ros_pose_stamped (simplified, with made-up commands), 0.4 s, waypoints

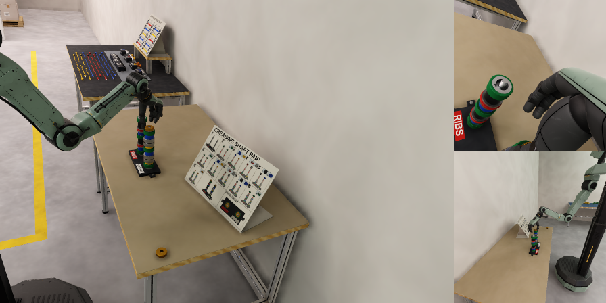R 530 440 242, 0 0 -100, 54 84 0, 59, tips 23 14 149, 30 91 150, 9 92 150, -13 48 80. Base. Camera 499 -972 947, 25 82 -51, 97 -22 13
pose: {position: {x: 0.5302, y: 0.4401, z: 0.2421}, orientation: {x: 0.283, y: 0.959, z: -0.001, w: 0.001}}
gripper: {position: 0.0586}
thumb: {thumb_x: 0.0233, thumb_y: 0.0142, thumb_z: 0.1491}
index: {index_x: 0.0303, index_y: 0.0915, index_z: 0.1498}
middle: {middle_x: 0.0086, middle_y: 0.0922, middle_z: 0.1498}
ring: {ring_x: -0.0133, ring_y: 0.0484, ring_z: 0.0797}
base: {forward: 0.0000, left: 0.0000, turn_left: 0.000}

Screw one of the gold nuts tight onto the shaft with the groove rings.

pose: {position: {x: 0.5508, y: 0.4445, z: 0.2416}, orientation: {x: 0.192, y: 0.981, z: 0.001, w: -0.001}}
gripper: {position: 0.0424}
thumb: {thumb_x: 0.0165, thumb_y: 0.0298, thumb_z: 0.1478}
index: {index_x: 0.0308, index_y: 0.0914, index_z: 0.1498}
ring: {ring_x: -0.0133, ring_y: 0.0491, ring_z: 0.0790}
